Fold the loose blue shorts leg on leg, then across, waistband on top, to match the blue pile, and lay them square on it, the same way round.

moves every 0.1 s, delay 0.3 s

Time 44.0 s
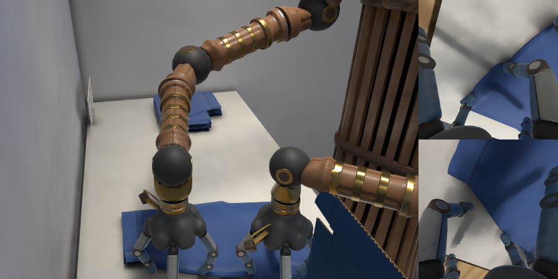C529 R483674418500600500600500499094t500443679i645500659m500557679r360500663e490586521 L541674417500600500400500501095t500557679i646500658m500442679r354500657e638597381

R500499502e501497497
L500499502
hold
hold
hold
R500494501 L501495500
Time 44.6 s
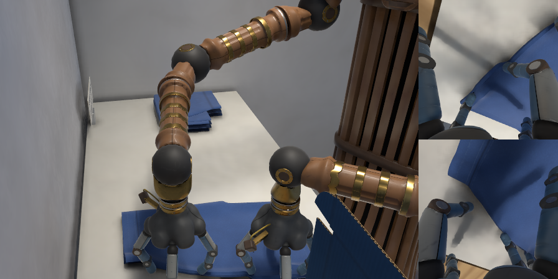C529 R483674418500600500600500499094t500443679i645500659m500557679r360500663e489585521 L541674418500600500400500501095t500557679i646500658m500442679r354500657e638597381

R500489501 L501489499
R500484502 L501485498e498496499
R500482503 L500483499e498496499
R498479503 L500480499e496493499
R497477504 L499478499
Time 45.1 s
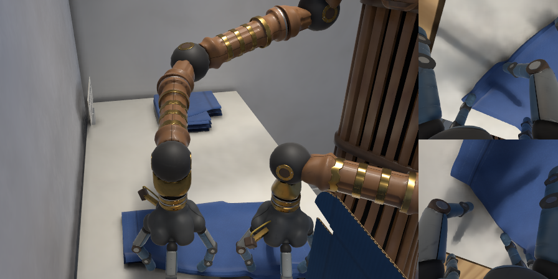C529 R482671418500600500600500499094t500443679i645500659m500557679r360500663e489584522 L541671417500600500400500501095t500557679i646500658m500442679r354500657e638596380

R496474507 L498477500
R495473509 L497476501
R494473510 L496475503
R493472511e495487506 L495475503
R491472513e494483507 L494476504
